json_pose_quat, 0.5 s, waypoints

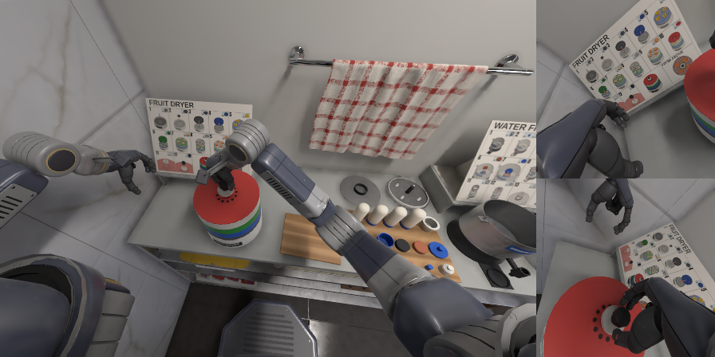R 445 172 1064, 1 -1 -100, 58 82 -1, 39, tips 15 20 125, 24 73 125, 7 74 125, -10 41 65, -22 40 58. L 429 414 1073, 0 0 -100, -100 -7 0, 69, tips 15 -5 124, 24 -88 125, 6 -89 125, -10 -40 66, -21 -39 59. Base. Head 5 50. Camera 110 9 1501, 64 6 -77, 9 -100 0
{"right": {"position": [0.445, 0.172, 1.064], "rotation": [0.004, 0.303, 0.953, -0.005], "gripper": 0.039, "thumb": [0.015, 0.020, 0.125], "index": [0.024, 0.073, 0.125], "middle": [0.007, 0.074, 0.125], "ring": [-0.010, 0.041, 0.065], "little": [-0.022, 0.040, 0.058]}, "left": {"position": [0.429, 0.414, 1.073], "rotation": [0.000, 0.730, -0.684, 0.001], "gripper": 0.069, "thumb": [0.015, -0.005, 0.124], "index": [0.024, -0.088, 0.125], "middle": [0.006, -0.089, 0.125], "ring": [-0.010, -0.040, 0.066], "little": [-0.021, -0.039, 0.059]}, "base": [0.000, 0.000, 0.000], "head": [0.088, 0.873]}

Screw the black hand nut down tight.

{"right": {"position": [0.446, 0.172, 1.064], "rotation": [-0.002, -0.192, 0.981, 0.000], "gripper": 0.038, "thumb": [0.014, 0.021, 0.125], "ring": [-0.010, 0.040, 0.066], "little": [-0.021, 0.039, 0.060]}, "left": {"index": [0.024, -0.089, 0.125], "ring": [-0.010, -0.040, 0.065]}, "head": [0.090, 0.870]}
